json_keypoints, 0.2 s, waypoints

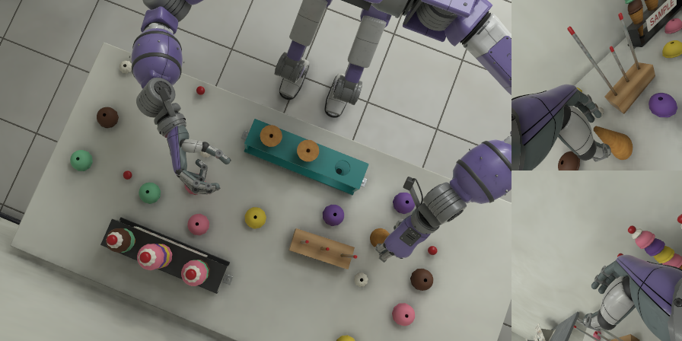R 581 -119 1072, 0 100 0, 100 0 0, 45, tips 15 17 125, 24 76 126, 7 76 126, -10 40 66. L 554 315 855, -1 0 -100, -96 26 1, 48, tips 15 -15 125, 24 -78 125, 6 -78 125, -10 -40 66. Base. Camera 695 16 2256, -12 -5 -99, -37 93 0
{"right": {"points": [581.0, -239.2, 1072.1, 549.1, -119.1, 1071.9, 613.7, -119.3, 1072.2], "thumb": [14.7, 16.8, 124.8], "index": [24.2, 76.2, 125.9], "middle": [6.6, 76.5, 125.5], "ring": [-9.9, 40.2, 66.0]}, "left": {"points": [555.3, 315.4, 974.7, 521.7, 324.1, 854.9, 587.1, 306.3, 854.4], "thumb": [15.1, -15.4, 124.5], "index": [23.6, -78.2, 125.2], "middle": [6.3, -78.2, 125.1], "ring": [-9.8, -40.3, 66.3]}, "base": [0.0, 0.0, 0.000]}

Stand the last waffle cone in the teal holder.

{"right": {"points": [580.2, -238.9, 1072.0, 548.3, -118.8, 1071.1, 612.7, -119.0, 1071.1], "thumb": [15.1, 16.4, 124.8], "index": [24.2, 76.3, 125.8], "middle": [6.6, 76.6, 125.5], "ring": [-9.9, 40.2, 66.1]}, "left": {"points": [555.1, 315.4, 949.7, 521.6, 324.2, 829.8, 587.2, 306.2, 829.5], "thumb": [15.2, -15.1, 124.6], "index": [23.6, -78.6, 125.2], "middle": [6.3, -78.8, 125.2], "ring": [-9.8, -40.3, 66.6]}, "base": [0.0, -0.1, 0.000]}
